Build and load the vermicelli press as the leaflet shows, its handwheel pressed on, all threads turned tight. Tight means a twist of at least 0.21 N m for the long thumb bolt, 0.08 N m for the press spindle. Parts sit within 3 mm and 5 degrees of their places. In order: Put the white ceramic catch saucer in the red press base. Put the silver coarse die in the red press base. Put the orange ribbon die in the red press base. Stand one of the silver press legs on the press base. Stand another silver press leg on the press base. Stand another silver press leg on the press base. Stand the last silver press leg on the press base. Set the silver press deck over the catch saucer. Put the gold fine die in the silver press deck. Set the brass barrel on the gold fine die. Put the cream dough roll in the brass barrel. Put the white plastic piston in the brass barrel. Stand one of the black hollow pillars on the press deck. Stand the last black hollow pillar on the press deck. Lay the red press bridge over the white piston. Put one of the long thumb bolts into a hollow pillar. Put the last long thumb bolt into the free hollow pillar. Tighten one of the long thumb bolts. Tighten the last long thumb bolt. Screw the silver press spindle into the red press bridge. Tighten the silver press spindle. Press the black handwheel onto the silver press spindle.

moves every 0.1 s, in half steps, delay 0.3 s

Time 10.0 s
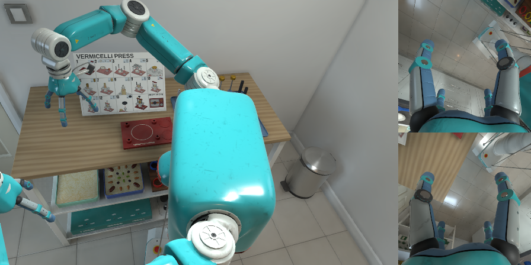C547 R416644405500600500500500400126t500427623i572500623m500572623r428500623e456596464 L416637310500600500499500600126t500573623i573500623m500427623r427500623e455608254

B503484482
B503484479
R501498504 L501498504 B504483482
B504482482
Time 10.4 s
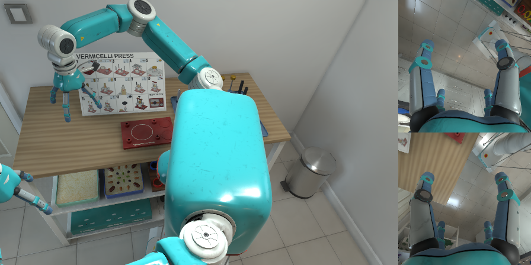C547 R418644410500600500496500400126t500427623i572500623m500572623r428500623e461596467 L413637315500600499504500600126t500573623i573500623m500427623r427500623e450608257

B504481484
B504480486
B504480485
B503479487
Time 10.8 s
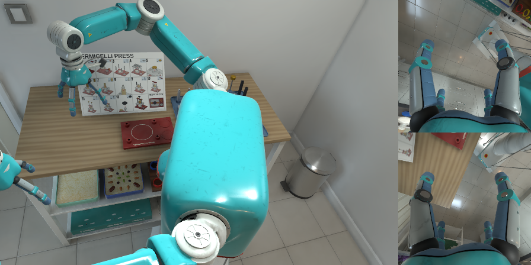C547 R420644416500600500490500401126t500427623i572500623m500572623r428500623e468596470 L411637321500600499510501600126t500573623i573500623m500427623r427500623e443609262

B503479487
B504478485
B504478488
B503477493
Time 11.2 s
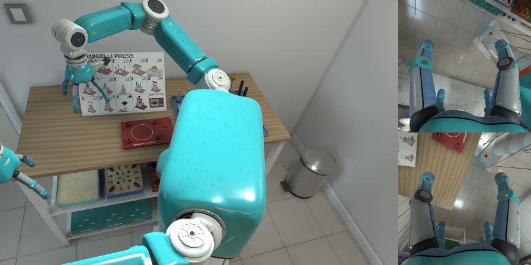C547 R422644419500600500486500401126t500427623i572500623m500572623r428500623e472596472 L409637325500600499514501599126t500573623i573500623m500427623r427500623e439608264

B503477493
B503476492
B503476494
B503476495
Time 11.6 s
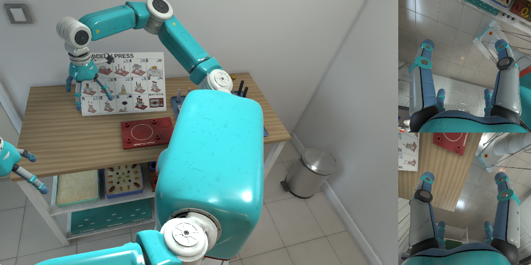C547 R424644422500600500482500402126t500427623i572500623m500572623r428500623e475596474 L407637329500600499517501599126t500573623i573500623m500427623r427500623e435608267

hold
hold
hold
hold
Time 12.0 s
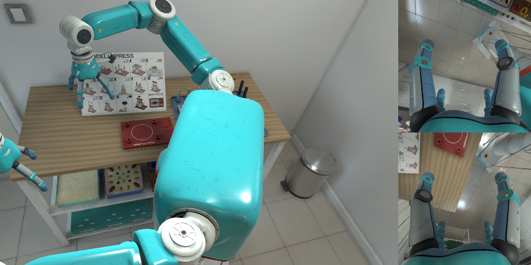C547 R425644424500600500481500402126t500427623i572500623m500572623r428500623e477596474 L406637331500600499519500598126t500573623i573500623m500427623r427500623e433608269

B500500500
hold
hold
hold
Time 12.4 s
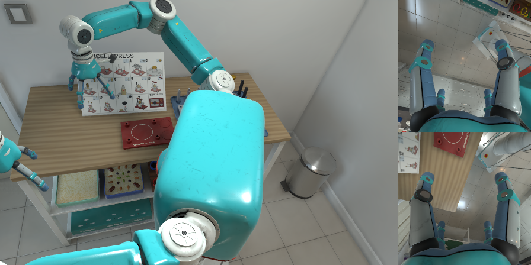C547 R425644424500600500481500402126t500427623i572500623m500572623r428500623e477596474 L407637331500600499519500598126t500573623i573500623m500427623r427500623e433608269

hold
hold
hold
hold
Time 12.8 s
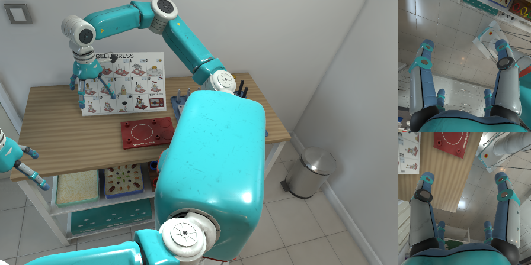C547 R426644424500600500480500402126t500427623i572500623m500572623r428500623e478596474 L407637331500600499519501598126t500573623i573500623m500427623r427500623e433608269

hold
hold
hold
hold
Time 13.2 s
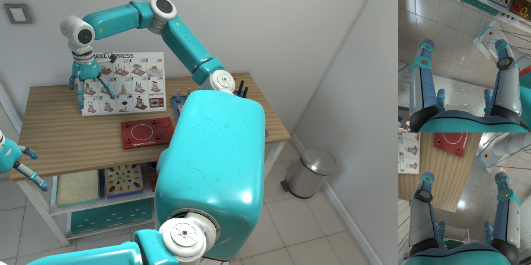C547 R425644424500600500481500402126t500427623i572500623m500572623r428500623e477596474 L407637331500600499519500598126t500573623i573500623m500427623r427500623e433608269

R504496499
hold
hold
hold
